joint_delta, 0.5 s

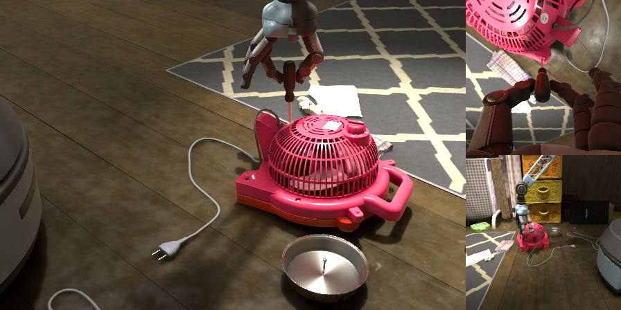R joints 3 82 36 71 125 -38 62, 827 261 220, 7 9 -99, -97 22 -5, 19, tips 0 -24 175, 30 94 176, 0 18 177, -30 94 176. Torso joints 133. Camera 545 -824 707, 12 84 -53, 99 -14 1

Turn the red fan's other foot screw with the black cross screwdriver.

R407448355530589594965485t500514495i500500500m500478491
